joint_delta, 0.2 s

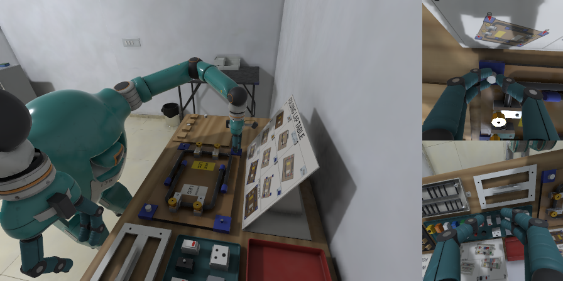R joints 124 101 -60 111 117 -112 -43, 408 -347 238, 1 0 -100, 1 100 0, 28, tips 0 -23 146, 12 22 146, -12 22 147. L joints 121 76 -91 95 -78 80 -40, 555 267 38, 0 0 -100, 10 -100 0, 6, tips 0 13 144, 12 -9 146, -12 -10 146. Torso joints 347. Base. Camera 682 -458 563, -26 79 -55, 96 29 -4

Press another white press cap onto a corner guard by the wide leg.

R500498500498499500500500i500500500m500500500 L490498497500495490500494t500481490i500516493m500518492 B500500500
